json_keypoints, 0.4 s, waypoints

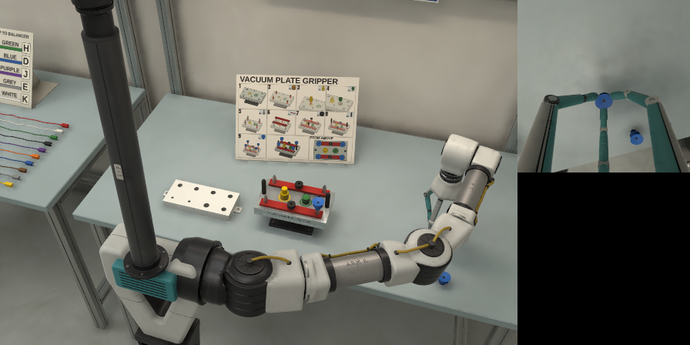R 585 -596 61, 0 0 -100, -76 -65 0, 25, tips 0 -19 198, 17 10 198, -16 9 198. Base. Camera -538 -441 1246, 69 24 -68, 31 -95 -2
{"arm": {"points": [585.5, -595.9, 181.3, 602.5, -581.2, 61.2, 568.1, -610.8, 61.3], "thumb": [0.0, -18.6, 197.6], "index": [17.4, 10.3, 198.1], "middle": [-16.1, 9.1, 198.2]}, "base": [0.0, 0.0, 0.000]}

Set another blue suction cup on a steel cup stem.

{"arm": {"points": [587.9, -493.2, 237.6, 598.7, -483.2, 117.5, 575.8, -503.0, 117.6], "thumb": [0.0, -5.6, 193.7], "index": [-0.6, -0.8, 191.2], "middle": [1.9, -0.8, 191.2]}, "base": [0.0, 0.1, 0.000]}
